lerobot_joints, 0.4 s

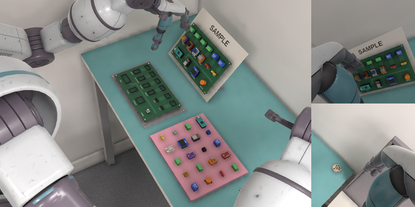R joints 4 65 20 111 63 -78 11, 556 -579 1126, -1 0 -100, 100 0 -1, 119, tips 21 -14 152, 30 130 154, 6 130 155. L joints 46 14 -36 111 13 -104 40, 671 8 1066, -1 0 -100, -100 0 1, 119, tips 21 13 152, 30 -130 154, 6 -130 154. Torso joints 568. Base. Camera -96 -722 1988, 44 46 -77, 72 -69 0
{"right_j1.pos": 4.1, "right_j2.pos": 64.6, "right_j3.pos": 20.3, "right_j4.pos": 111.1, "right_j5.pos": 63.5, "right_j6.pos": -77.7, "right_j7.pos": 11.0, "right_grip.pos": 100, "right_thumb_x.pos": 21.2, "right_thumb_y.pos": -13.5, "right_thumb_z.pos": 151.9, "right_index_x.pos": 30.0, "right_index_y.pos": 129.6, "right_index_z.pos": 153.6, "right_middle_x.pos": 5.7, "right_middle_y.pos": 130.3, "right_middle_z.pos": 154.5, "left_j1.pos": 45.6, "left_j2.pos": 13.9, "left_j3.pos": -36.5, "left_j4.pos": 110.8, "left_j5.pos": 12.7, "left_j6.pos": -103.7, "left_j7.pos": 40.0, "left_grip.pos": 100, "left_thumb_x.pos": 21.3, "left_thumb_y.pos": 13.5, "left_thumb_z.pos": 152.0, "left_index_x.pos": 30.0, "left_index_y.pos": -129.6, "left_index_z.pos": 153.6, "left_middle_x.pos": 5.8, "left_middle_y.pos": -130.1, "left_middle_z.pos": 154.5, "t1.pos": 568.4, "forward.pos": 0.0, "left.pos": 0.0, "turn_left.pos": 0.0}

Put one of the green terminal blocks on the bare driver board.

{"right_j1.pos": 4.1, "right_j2.pos": 64.6, "right_j3.pos": 20.2, "right_j4.pos": 111.0, "right_j5.pos": 63.4, "right_j6.pos": -77.6, "right_j7.pos": 10.9, "right_grip.pos": 100, "right_thumb_x.pos": 21.2, "right_thumb_y.pos": -13.5, "right_thumb_z.pos": 151.9, "right_index_x.pos": 30.0, "right_index_y.pos": 129.5, "right_index_z.pos": 153.6, "right_middle_x.pos": 5.7, "right_middle_y.pos": 130.2, "right_middle_z.pos": 154.5, "left_j1.pos": 45.6, "left_j2.pos": 13.9, "left_j3.pos": -36.5, "left_j4.pos": 110.8, "left_j5.pos": 12.6, "left_j6.pos": -103.6, "left_j7.pos": 40.0, "left_grip.pos": 100, "left_thumb_x.pos": 21.3, "left_thumb_y.pos": 13.5, "left_thumb_z.pos": 151.9, "left_index_x.pos": 30.0, "left_index_y.pos": -129.5, "left_index_z.pos": 153.6, "left_middle_x.pos": 5.8, "left_middle_y.pos": -130.1, "left_middle_z.pos": 154.5, "t1.pos": 568.5, "forward.pos": -93.4, "left.pos": 8.2, "turn_left.pos": 3.4}
